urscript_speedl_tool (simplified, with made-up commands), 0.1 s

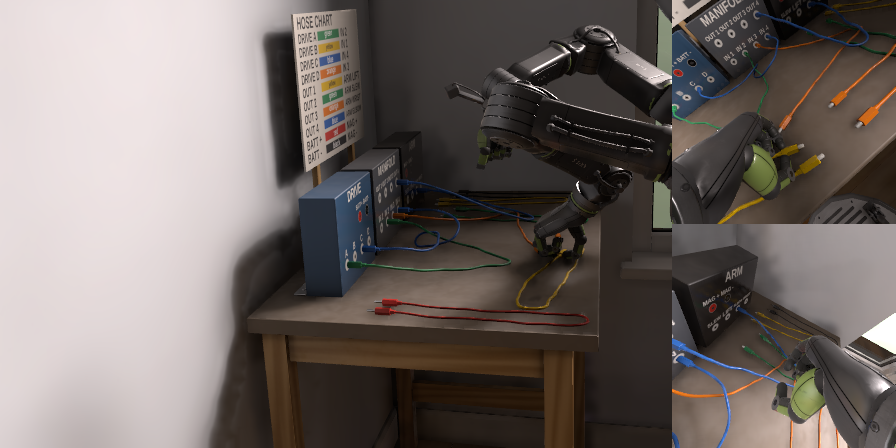R 295 364 1754, -22 97 7, 30 0 95, 10, tips 17 29 107, 18 65 108, 6 43 74, -10 40 66, -21 39 60. L 401 507 1514, 10 98 15, 85 -1 -52, 1, tips 18 -34 106, 19 -58 107, 6 -43 69, -10 -40 62, -21 -40 56. Base. Camera 504, -2 26 97, 100 7 0

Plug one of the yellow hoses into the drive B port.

right: speedl(in_tool([0.000, 0.000, 0.000, 0.00, 0.00, 0.00]), a=5)
right: rq_move(231)
right: set_thumb([0.000, 0.000, 0.000])
right: set_index([0.000, 0.000, 0.000])
right: set_middle([0.000, 0.000, 0.000])
right: set_ring([0.000, 0.000, 0.000])
right: set_little([0.000, 0.000, 0.000])
left: speedl(in_tool([0.003, 0.003, -0.009, 0.01, 0.06, 0.00]), a=5)
left: rq_move(218)
left: set_thumb([-0.005, 0.017, 0.007])
left: set_index([-0.006, -0.017, -0.002])
left: set_middle([0.000, -0.009, 0.013])
left: set_ring([0.000, 0.000, 0.000])
left: set_little([0.000, 0.000, 0.000])
set_base([0.000, 0.000, 0.00])
